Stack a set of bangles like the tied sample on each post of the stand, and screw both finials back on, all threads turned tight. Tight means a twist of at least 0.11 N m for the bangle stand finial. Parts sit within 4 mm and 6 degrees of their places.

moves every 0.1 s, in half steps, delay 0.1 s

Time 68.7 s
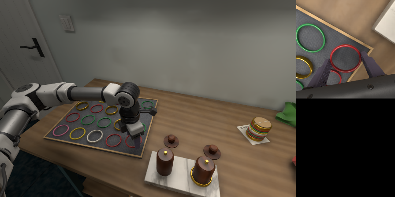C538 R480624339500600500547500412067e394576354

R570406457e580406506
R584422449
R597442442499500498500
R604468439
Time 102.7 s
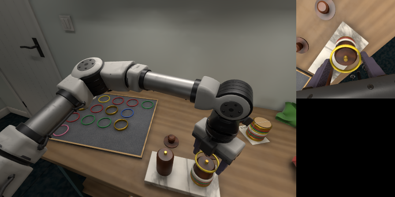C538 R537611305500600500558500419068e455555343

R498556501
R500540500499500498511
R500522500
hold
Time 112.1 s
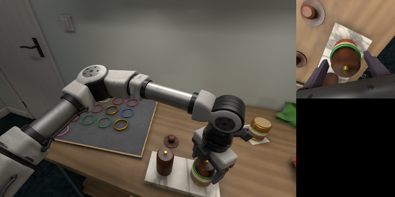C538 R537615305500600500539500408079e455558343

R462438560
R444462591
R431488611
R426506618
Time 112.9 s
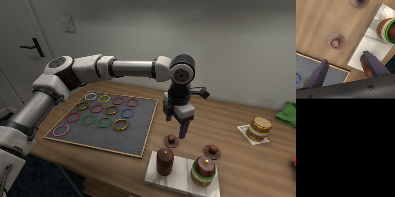C538 R516607339500600500538500408079e427557353

R427534617
R427532617500502500500
R427532617
R427534617
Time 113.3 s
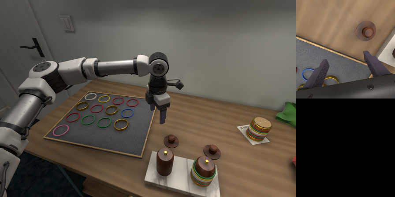C538 R501614363500600499538499408079e412561355

R427534617
R427532617
R427532617
R430532613
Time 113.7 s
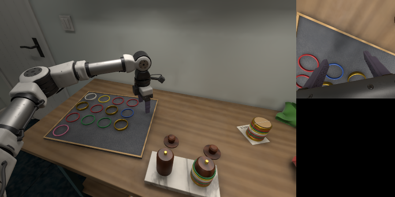C538 R487620386500600499538499407079e403566355

R434530607
R446524586
R461518563503502501500
R481508534
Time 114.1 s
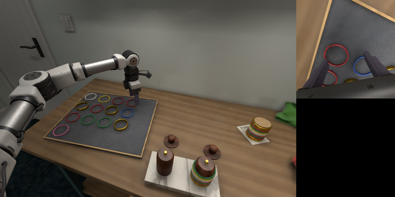C538 R474626407500600499538499407079e401569355

hold
hold
hold
hold
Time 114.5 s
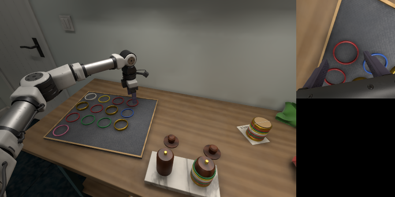C538 R471627412500600500537500407079e401570355

R500518500
R499536498
R499546498
R500540500
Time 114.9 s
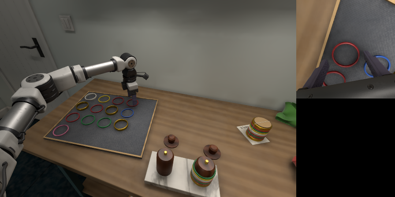C538 R471633411500600500537500407079e401573356

R500524500
hold
hold
R500500500500498500482
hold
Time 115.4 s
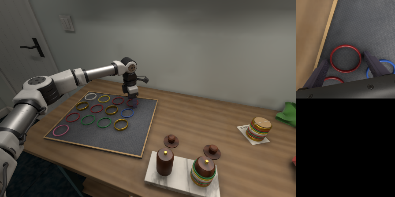C538 R471636411500600500537500407079e401574356

hold
hold
hold
hold
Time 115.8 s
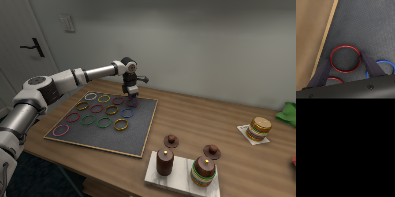C538 R471636412500600500538500407069e401574356

hold
R500500500500500500492
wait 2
R502474495
R510448484e500484500
R529436455e496474497
R550446423
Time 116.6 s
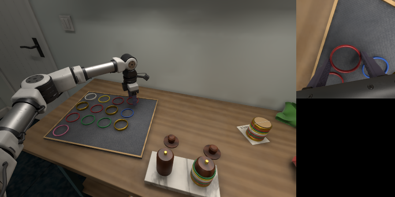C538 R474628408500600500538500407068e400571355

R562456399
R569462389
R570468387
R571470388
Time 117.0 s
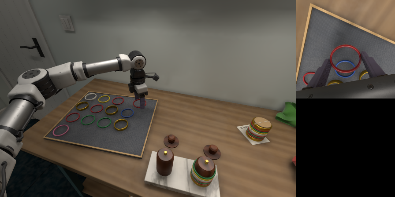C538 R485621389500600501538501407068e401567355

R572468388
R572468388
R570468387
R570468387
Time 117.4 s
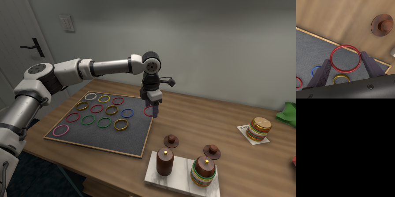C538 R501614364500600501538501407068e411561355

R571468388
R571468388e572484492
R570470387
R570470387
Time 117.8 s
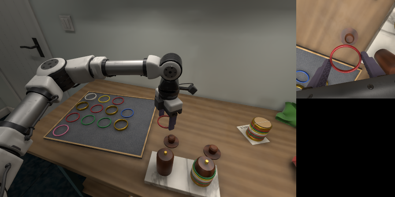C538 R513608344500600500538500407068e422558354

R572478386
R572488386499502498500
R571496388
R565500395
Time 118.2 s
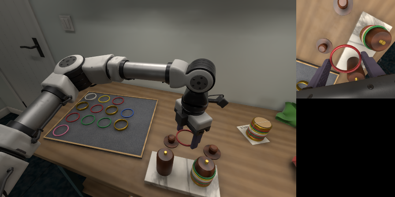C538 R527604321500600500537500407068e440554349

R552500415
R539500437
R520500468
R507500488
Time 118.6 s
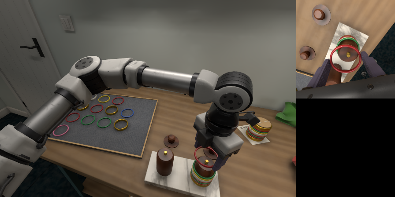C538 R537604305500600500537500407068e455553342

hold
hold
R501528502
R501554502
R501564502
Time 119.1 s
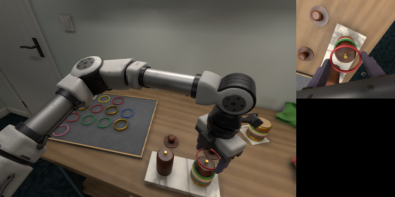C538 R537606305500600500537500407068e455553342

R500550500500500500511
R500530500
hold
hold
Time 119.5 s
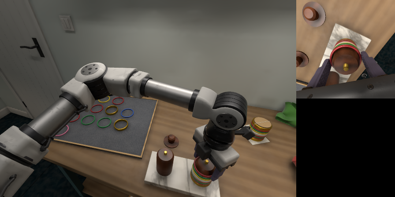C538 R537616305500600500537500407068e456558343

hold
hold
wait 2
R500476500
R495450503
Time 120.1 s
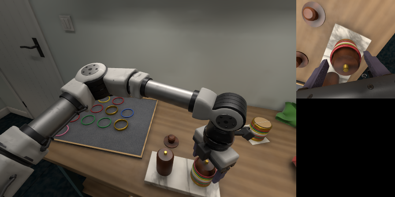C538 R537616305500600500537500407079e456558343

R474438519
R449446542e444482522
R424468563
R409488575
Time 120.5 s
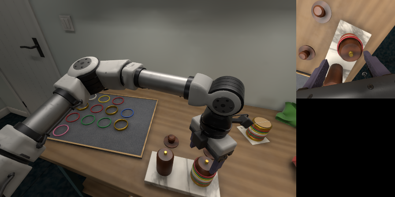C538 R532606309500600500537500407079e450554345

R401500581
R399502582
R399508582
R401512581
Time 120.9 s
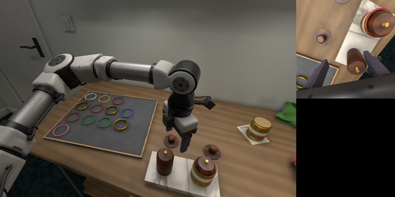C538 R513604325501600500537500407079e428554352

R403524580
R405534579e393532503
R404546577e394540497
R406548576
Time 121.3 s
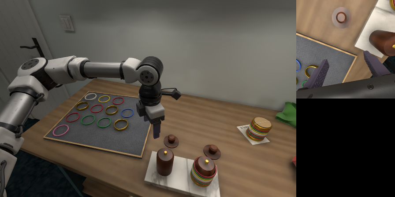C538 R494609341501600500537500407079e405559354

R408552575
R409550575
R412550571
R417546567501498502500
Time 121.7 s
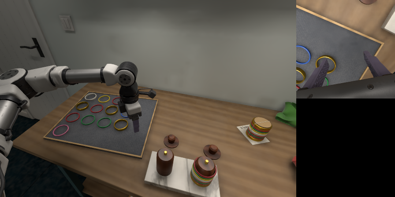C538 R475619356501600500537500407079e385566351

R433536554
R452526539
R475514521
hold
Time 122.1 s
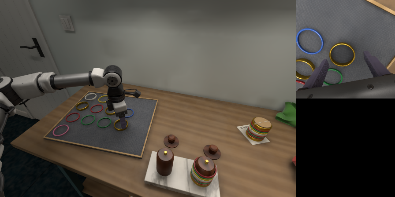C538 R462626367500600500537500407079e374570347

hold
hold
hold
R501518502
R501534502
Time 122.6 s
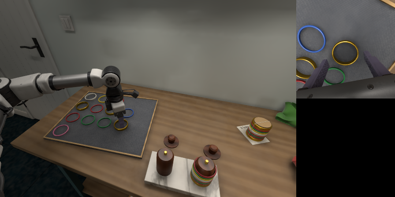C538 R461627368500600500538500407079e373571347

R501544502
R503536501
R500522500
R500508500
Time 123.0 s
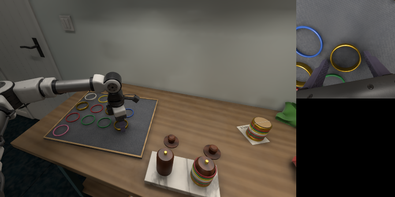C538 R461634368500600500538500407079e373574347

hold
R500500500500500500482
hold
hold
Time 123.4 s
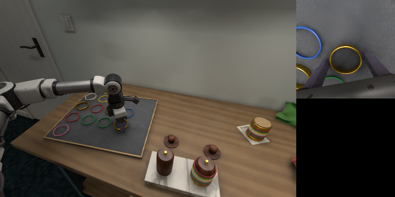C538 R461635368500600500538500407070e373574347

hold
hold
hold
R505472496500500500492e505492502
R514446489e513480505
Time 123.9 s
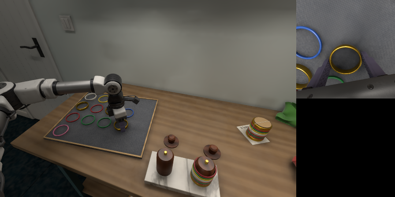C538 R461635368500600500538500407068e373574347

R540428468
R569430445
R589434426
R597440420
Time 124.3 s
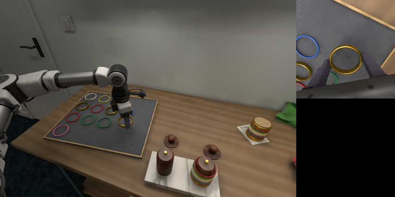C538 R473620358500600500538500407068e383567351

R599442419
R601444418
R602448418
R602452416
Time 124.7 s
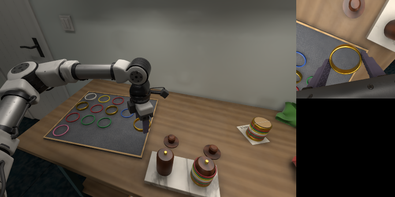C538 R490610344499600500538501407068e398560354

R603464415499502498500e615478498
R604478412
R608492410
R608498410
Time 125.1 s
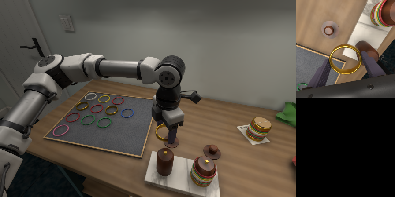C538 R511604327499600500537500407068e422555353

R605498414
R599500419
R582500434
R559500452
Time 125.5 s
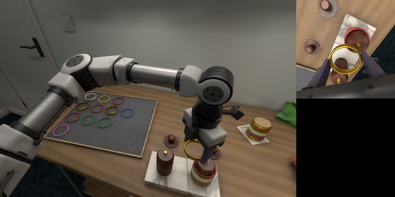C538 R531604310499600500537500407068e447552346

R531498476
R512500492
hold
hold
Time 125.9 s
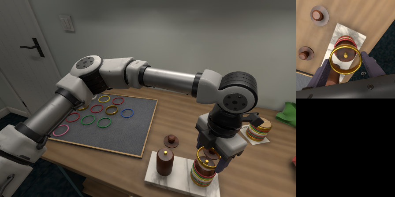C538 R537604305500600500537500407068e455552342

hold
R496502500506498484500
R493504499512498470500
R492502497509500473500
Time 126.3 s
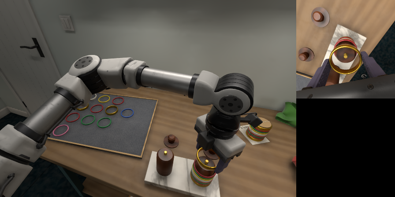C538 R536604305510599504538500407068e451551344

hold
hold
hold
hold
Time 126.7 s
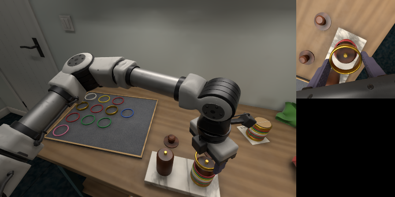C538 R536604305515599505537499407068e449551345

R504498503495498513500
R506498504492498524500
R505498502493500521500
hold
